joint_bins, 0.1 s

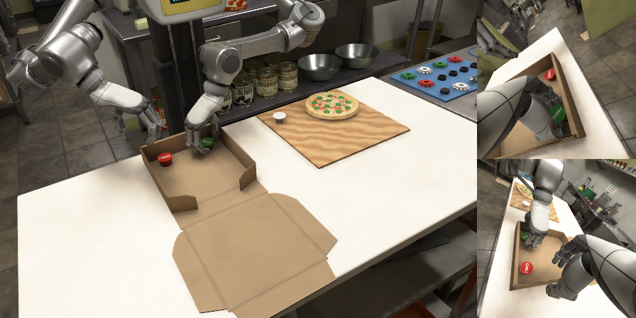R joints 17 52 -6 118 75 -81 -19, 558 -345 129, 0 0 -100, 58 82 0, 45, tips 14 20 134, 25 81 136, 7 82 136, -11 82 131. L joints 59 13 -72 94 54 -64 10, 529 -171 24, -3 14 -99, -20 97 14, 36, tips 14 -23 134, 25 -76 135, 7 -76 135, -11 -70 131. Torso joints 801. Base. Camera 1325 -444 579, -73 34 -60, 47 88 -8

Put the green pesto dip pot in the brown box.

128 128 128 128 128 128 128 112 128 128 128 128 128 128 128 128 128 128 128 128 128 128 128 128 128 128 128 113 128 128 128 128 128 128 128 128 128 128 125 128 128 128 128 128
